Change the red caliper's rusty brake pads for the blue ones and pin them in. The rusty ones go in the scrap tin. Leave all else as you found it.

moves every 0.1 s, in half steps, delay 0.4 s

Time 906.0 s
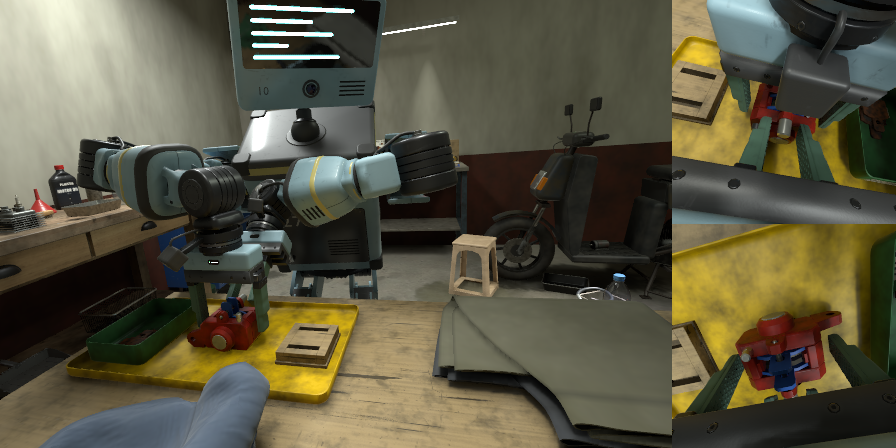C512 R453569373500600500403500524096e389503415 L454564381481565426403500524030e535513393

R500408500 L513454554
R500412500 L513454554e488456511
R500430500 L510462544e490440514
R500452500 L508476529e491462511
R499476498 L503490512e496484505
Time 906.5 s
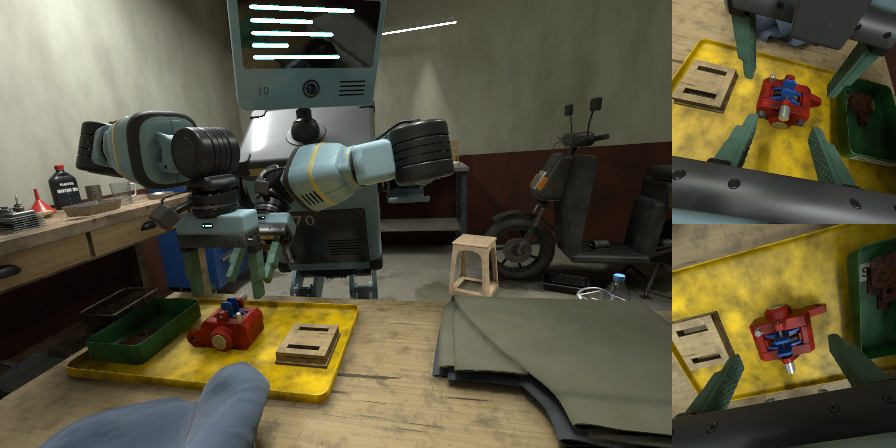C512 R453552373500600500403500524096e390496417 L457556390481565426403500524065e534508394

L501498502e497498502
R500502500
hold
hold
hold
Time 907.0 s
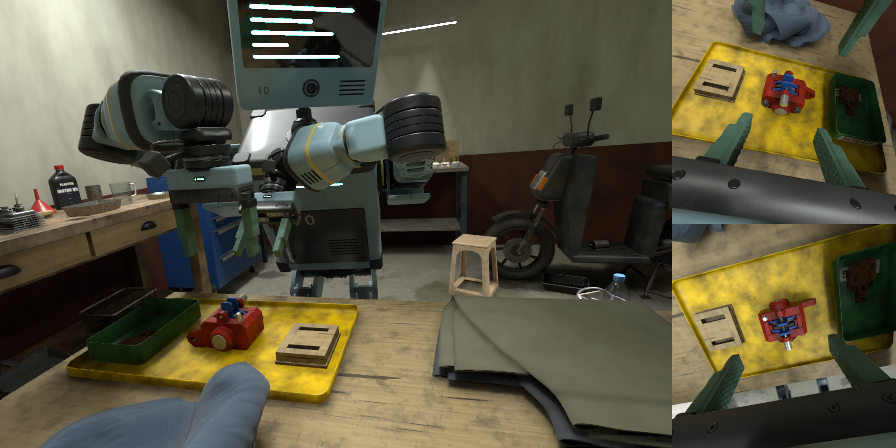C512 R453539373500600500403500524096e392489419 L459548398482565426403500524070e532498397

hold
hold
hold
hold
hold
